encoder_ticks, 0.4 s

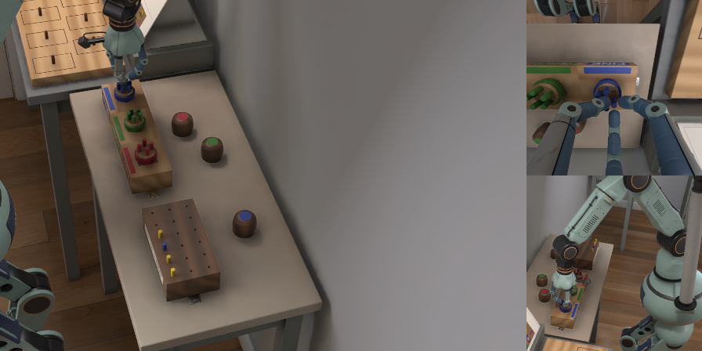R joints -34 28 107 -7 39 -20, 379 270 105, 0 0 -100, 50 87 -1, 14, tips 0 -15 146, 13 8 147, -13 7 147. Torso joints 271. Base. Camera 84 -1274 1427, 28 63 -72, 94 -33 7
1657,2363,3265,1963,2493,1819,14,0,-15,146,13,8,147,-13,7,147,271,0,0,2048

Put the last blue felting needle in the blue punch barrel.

1669,2335,3278,1967,2506,1798,15,0,-15,146,13,7,147,-13,8,147,271,0,0,2048
